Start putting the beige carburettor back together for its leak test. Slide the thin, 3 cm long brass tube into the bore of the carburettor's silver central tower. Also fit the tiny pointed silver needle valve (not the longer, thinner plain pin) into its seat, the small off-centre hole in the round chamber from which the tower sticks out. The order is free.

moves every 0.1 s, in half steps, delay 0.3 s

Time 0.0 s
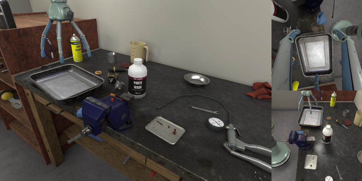C531 R425558427500600500402500521182t500400692i595469692m559581692r441581692l405469692e394465388

hold
R506504502502504501500t500506500i494502500m497495500r503495500l506502500
R515510506506510502500t500512500i489504500m493491500r507491500l511504500
R530518513510518503500t500511500i489503500m493491500r507491500l511503500
R544526521518526503500t500508500i490503500m494491500r506491500l510503500
R558534529524536505500t500505500i490503500m494491500r506491500l510503500
R571542532527546508500t500505500i490503500m494491500r506491500l510503500
R576548535530550507500t500506500i490503500m494491500r506491500l510503500
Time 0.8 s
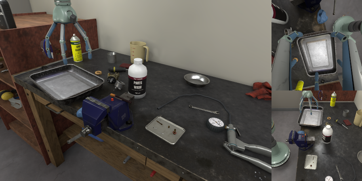C531 R429561429498600505405497530162t500412692i583473692m551571692r449571692l417473692e397467387

R575550537532548507500t500508500i490503500m494491500r506491500l510503500
R573546536532548507500t500508500i489503500m494491500r506491500l510503500
R576548535532550507500t500509500i489503500m493491500r507491500l511503500
R572546534528548506500t500509500i489503500m493491500r507491500l511503500
R561540529526542505500t500509500i489504500m493491500r507491500l511504500
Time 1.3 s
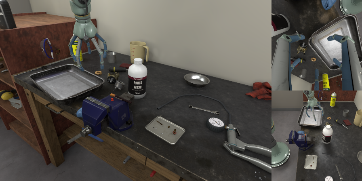C531 R450573441499594533427476565128t500425692i565479692m540555692r460555692l435479692e412483384

R545530524520532503500t500509500i489504500m493491500r507491500l511504500
R531518516514522501500t500509500i490503500m494492500r506492500l510503500
R516510509t500510500i495502500m497496500r503496500l505502500
R505506504503504500500t500510500i497501500m498497500r502497500l503501500
Rt500500499i498501500l502501500
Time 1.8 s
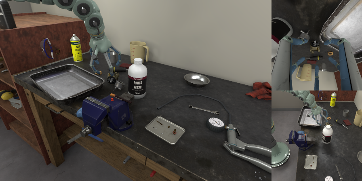C531 R464581448507587549452460578097t500439692i548484692m530541692r470541692l451484692e417495382

Rt500509498i485505497m490487497r510487497l516505497
Rt500504500i500500499m500499500r500499500l501500500
R500500500t500505500i504499500
R500502503t500501501i499500501m499499501r501499501l501500501
R502510511t500507500i496501501m497496500r503496500l505502500
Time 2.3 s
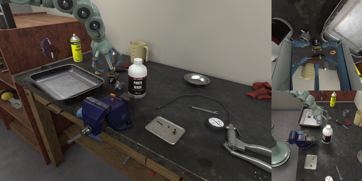C531 R465582449509586551454458579071t500452690i536488690m523531690r477531690l464488690e417497382

R506522522497500500500t500511501
R511536536494500501500t500505500i496501500m498498500r502497500l503501500
R509546544492500501500i499500500m499499500r501499500l501500500
R509546542t500505498i491503498m494492498r506492498l509503498
R505540534497500500500t500503500i499500500m499499500r500499500l501500500
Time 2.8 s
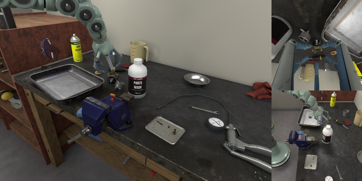C531 R466585452508587549454459579065t500462692i538488692m523531692r477531692l464488692e417500385

R504530521t500505500i493502499m496495499r504495499l506502499
R504526515t500499501i503499501m502503501r498503501l496499501
R502518514503504500500
R504514515504506498500
R503508522506508499500
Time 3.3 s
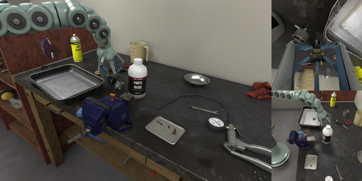C531 R467596461507589545454463581053t500466691i531490691m519526691r481526691l469490691e420520395

R503504525507512498500
R506502525507514498500
R503498525507514498500
R506500525507514498500
R507500528508514496500
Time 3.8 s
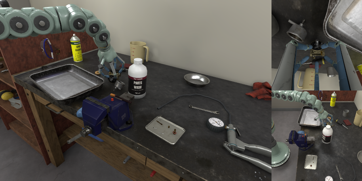C531 R469598467513587548461460583059t500464692i535489692m521529691r479529691l466489691e418522397

R508498529508514496500
R507498523508514496500
R505498519507510498500
R503498512504508498500i499500500
hold
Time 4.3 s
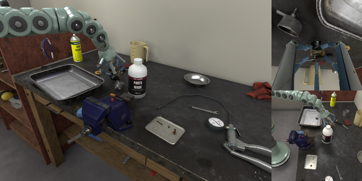C531 R471598473520584551470456584059t500464692i535489692m521529691r479529691l465489691e416522399

R500502503
hold
hold
hold
hold
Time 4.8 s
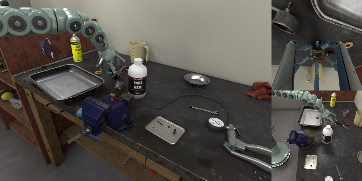C531 R472597475523582552473454585059t500464692i535489692m521529691r479529691l465489691e414523401

Rt500494500i505498500m504505500r496505500l495498500
Rt500489500i510497500m507509500r493510500l490497500
Rl491497500
Ri507498500
hold
hold
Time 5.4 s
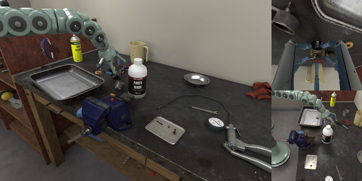C531 R472597475523582552473454584071t500458692i538488691m524534692r476534692l461487692e414523401

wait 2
R500502500
R500504500
R500510500
R499514502501502498500
R499518502
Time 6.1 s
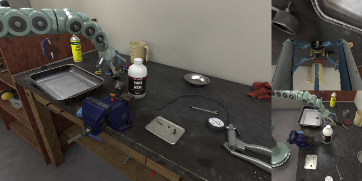C531 R472598475523582552473454585081t500453691i545485691m527538691r472538691l456486691e414523401

R499520502
R502520501503500500500
R499520502
R499516502500502500500
R499510502500502500500
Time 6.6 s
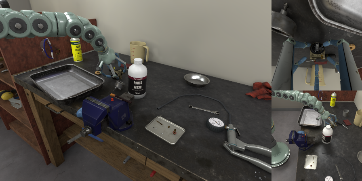C531 R472602475524582553474453584081t500453691i545485691m527538691r472538691l456486691e414525401

hold
R501502498
hold
hold
hold
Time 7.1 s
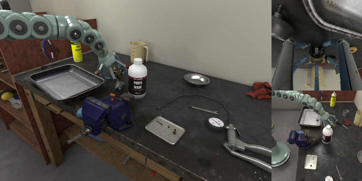C531 R471605475524581553474453584081t500453691i545485691m527538691r472538691l456486691e414527401

Rt500504500i497501500m498497500r502497500l503501500
Rt500505500i495502500m497496500r503496500l505502500
Rt500505500m497496500r503496500
Rt500505500i495502500m497496500r503496500l505502500
Rt500505500i495502500m497496500r503496500l505502500
Rt500505500i495502500m497496500r503496500l505502500
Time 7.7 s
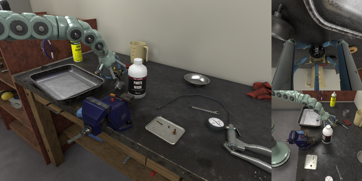C531 R472605476525581553474453584073t500458692i541487691m525534691r475535691l460487692e414527401

Rt500505500i495502500m497496500r503496500l505502500
Rt500505500i495502500m497496500r503496500l505502500
Rt500505500i501500500m497496500r503496500l505502500
Rt500505500i501500500m500499500r503496500l501500500
Rt500501500r503496500
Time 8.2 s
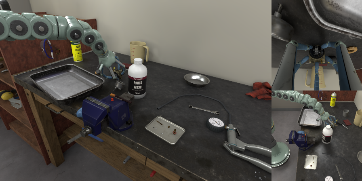C531 R472605476524581553474453584059t500465692i535489692m521529692r479529692l467489692e414527401

Rt500505498i491503498m494492498r504494498l509503498
Rt500514496i480506495m487482494r511485494l520507494
Rt500522492i471509490m481474489r517476489l530510489
Rt500523492i472509490m481474489r517476489l531510488
Rr517477490l529509489
Rr516478491l528509490
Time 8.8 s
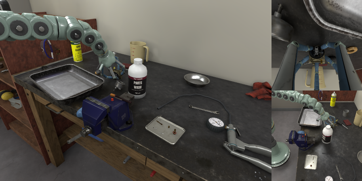C531 R472605476524581553474453584051t500469691i532490691m519527691r482525691l470490691e414527401

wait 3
R500496500
R498492499
R498484496
R496472492
R496460489
R492448487
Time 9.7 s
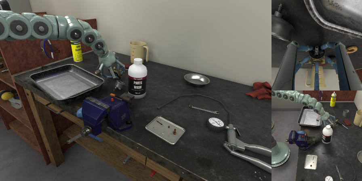C531 R472605476524581553474453584050t500469691i532490691m519526691r482524690l471490691e414526401

R492446484498500499500
R492444474492496494500
R489450464483490489500
R493454457475484481500
R492468444464478475500
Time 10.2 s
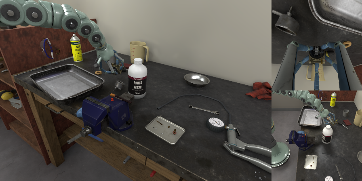C531 R471594473525581553474452584050t500469691i532490691m519527691r482524690l471490691e412513399

R493470440457472467500i472508490m482474489l528508490
R494476435451470463500i472508490m482474489r515478491l528508490
R496480436449466461500i472508490m482474489r515478491l528508490
R493484440449462461500i472508490m482474489r515478491l528508490
R495486444451460463500i472508490m482474489r515478491l528507490
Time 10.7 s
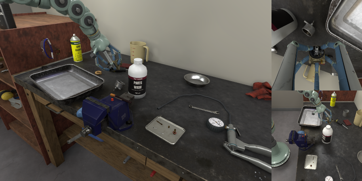C531 R469584459534587537454481587050t500469691i532490691m519527691r482524690l471490691e406497397

R495490444451460465500i472507490m482474489r515478491l528507490
R495492444450460467500i472507490m482474489r515478491l528507490
R495494444451458468500i472507490m483474489r515478491l528507490
R494496445452456471500i472507490m483474489r515478491l528507490
R496498446452456474500i472507490m483474489r515478491l528507490
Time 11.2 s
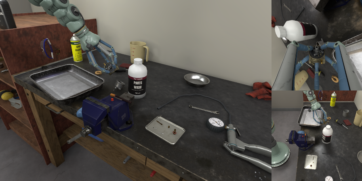C531 R468580440557581513429540558050t500469691i532490691m519526691r482524690l471490691e396486397

R496500446451456475500i472507490m483474489r515478491l528507490
R497500445449456478500i472507490m483474489r515478491l528507490e468504496
R495502444447456480500i472507490m483474489r515478491l528507490e469508494
R497502448451456483500i472507490m483474490l528507490e465510496
R496506446451458485500i472507490m483474490r515478492l528507490e461516495
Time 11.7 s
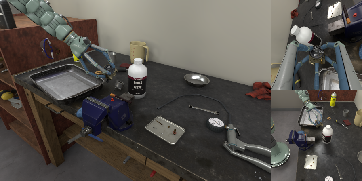C531 R468579426573568507432573502050t500469691i532490691m519526691r482524690l471491691e386485397

R496508449454462488500i472507490m483474490r515478492l528507490
R497518460462470491500i472507490m483474490r515478492l528507490
R499528469472480494500i472507490m483473490r515478491l528507490
R499544482484488498500i472507490m483473490r515478491l528506490
R498550493i471507490m483473490r515478491l528506490
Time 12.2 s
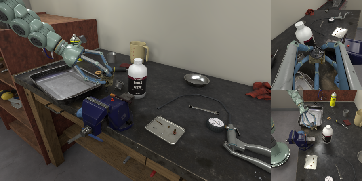C531 R468579413579560508451572451050t500469691i532490691m519526691r482524691l471490691e377489395

R500548497498500499500i471507490m483473490r515478491l529506490
R498544499i471507490m483473490r515478491l529506490
R498530499i471507490m483473490r515478491l529506490
R500516500i471506490m483473490r515478491l529506490
R500506500i471506490m483473490r515478491l529506490
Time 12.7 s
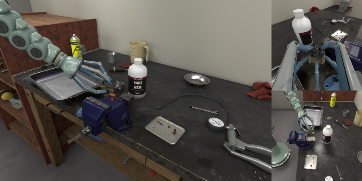C531 R468590409581559508459565436050t500469691i532490691m519526691r483524691l471490691e374501397

Ri471506490m483473490r514478491l529506490
R498500499i471506490m483473490r514478491l529506490
Ri471506490m483473490r514478491l529506490
Ri471506490m484473490r514478491l529506490
R500500500i471506489m484473489r514478491l529506490
R500502500i471506489m484473489r514478491l529506490
